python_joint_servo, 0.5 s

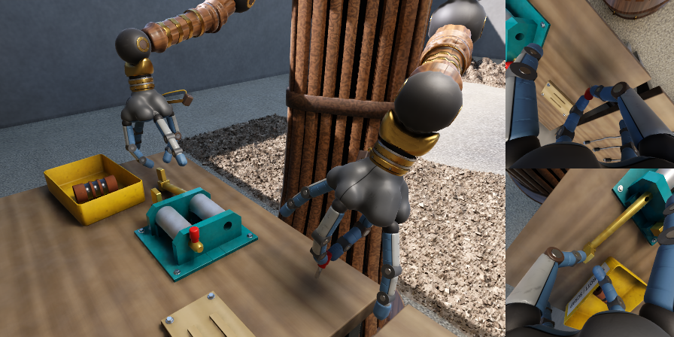R joints -25 -35 39 108 32 -77 14, 301 -418 86, 10 17 -98, 88 -48 1, 26, tips 0 -23 179, 146 0 157, 0 22 179, -146 0 157. L joints 5 -8 -12 95 19 -76 -27, 504 73 84, 14 -36 -92, -83 46 -31, 10, tips 0 14 177, 115 0 177, 0 -15 178, -116 0 177. Torso joints 700. Base. Camera 984 136 482, -82 -34 -45, -38 92 -1
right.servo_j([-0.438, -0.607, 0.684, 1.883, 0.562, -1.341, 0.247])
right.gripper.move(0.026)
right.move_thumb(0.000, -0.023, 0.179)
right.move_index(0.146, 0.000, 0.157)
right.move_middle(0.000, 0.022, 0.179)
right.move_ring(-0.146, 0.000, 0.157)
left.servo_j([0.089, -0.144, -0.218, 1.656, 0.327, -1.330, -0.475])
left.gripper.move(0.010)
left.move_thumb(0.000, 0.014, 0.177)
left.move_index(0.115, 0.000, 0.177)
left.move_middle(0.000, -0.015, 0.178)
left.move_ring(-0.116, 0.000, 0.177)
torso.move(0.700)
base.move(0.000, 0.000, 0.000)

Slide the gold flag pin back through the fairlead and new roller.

right.servo_j([-0.437, -0.605, 0.680, 1.878, 0.560, -1.337, 0.248])
right.move_middle(0.000, 0.023, 0.179)
right.move_ring(-0.145, 0.000, 0.158)
left.gripper.move(0.000)
left.move_thumb(0.000, -0.016, 0.155)
left.move_index(0.115, 0.000, 0.178)
left.move_middle(0.000, 0.033, 0.132)
